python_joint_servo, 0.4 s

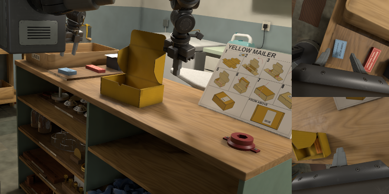R joints 107 45 -114 112 -56 1 -33, 541 -253 173, 22 25 -94, 18 -96 -22, 0. L joints 113 49 -135 116 -74 -2 75, 425 444 119, -7 25 -97, 97 24 0, 63. Torso joints 804. Base. Camera -338 -1216 454, 59 76 -29, 80 -59 8
right.servo_j([1.863, 0.793, -1.987, 1.951, -0.978, 0.016, -0.573])
right.gripper.move(0.000)
left.servo_j([1.975, 0.860, -2.362, 2.033, -1.289, -0.031, 1.316])
left.gripper.move(0.063)
torso.move(0.804)
base.move(0.000, 0.000, 0.000)

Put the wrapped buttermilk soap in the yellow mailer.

right.servo_j([1.862, 0.792, -1.988, 1.948, -0.977, 0.017, -0.575])
left.servo_j([1.849, 0.841, -2.359, 1.976, -1.226, -0.111, 1.306])
left.gripper.move(0.066)
